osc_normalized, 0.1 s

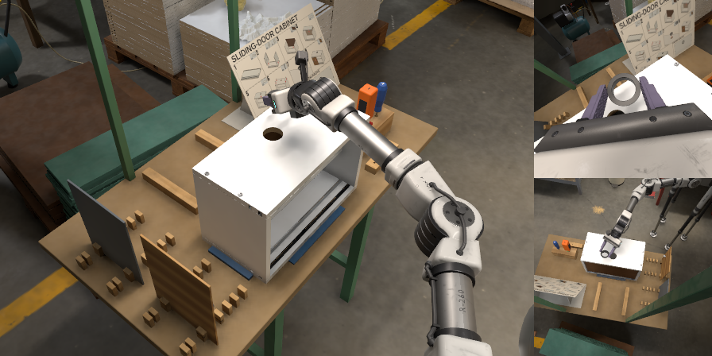R 1086 -23 346, 81 16 -56, 19 -98 1, 56. Base. Camera 126 264 1114, 67 -18 -72, -25 -97 1

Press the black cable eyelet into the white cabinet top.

[0.000, 0.000, 0.000, 0.000, 0.000, 0.000, 0.16, -0.036, 0.082, -0.016]
